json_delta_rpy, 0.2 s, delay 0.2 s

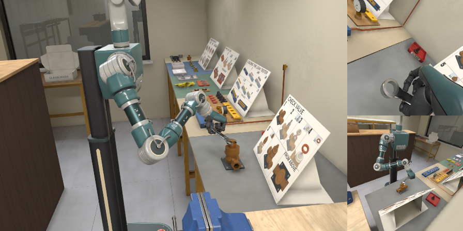R 452 16 77, 1 1 -100, 89 45 1, 0, tips 16 36 106, 21 51 106, 7 45 63, -10 43 56, -22 42 51. Base. Camera 435 -1358 684, -12 93 -34, 99 11 -6

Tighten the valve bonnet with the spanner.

{"arm": {"thumb": {"thumb_x": -0.7, "thumb_y": -0.3, "thumb_z": 1.7}, "index": {"index_x": 0.0, "index_y": 0.5, "index_z": 1.3}, "middle": {"middle_x": 0.0, "middle_y": 0.0, "middle_z": -3.7}, "ring": {"ring_x": 0.1, "ring_y": 1.2, "ring_z": -2.3}, "little": {"little_x": -0.4, "little_y": 1.0, "little_z": -2.7}}}
